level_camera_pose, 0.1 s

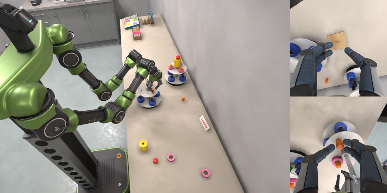R -1 863 876, -14 99 1, -91 -12 -39, 20, tips 0 -17 143, 12 19 145, -12 21 146. L -95 912 1094, 0 100 0, 35 0 94, 30, tips 0 24 145, 12 -23 147, -12 -23 147. Base. Camera 1044, -5 73 68, 100 7 0
R500716469486599501409488461020t500500500i500500500m500500500 L476728524500600500535500594030t500500500i500500500m500500500 B500500500

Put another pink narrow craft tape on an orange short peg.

R504715460487599501407488465028t500494502i500504501m500503500 L476728523500600500535500594030t500501500
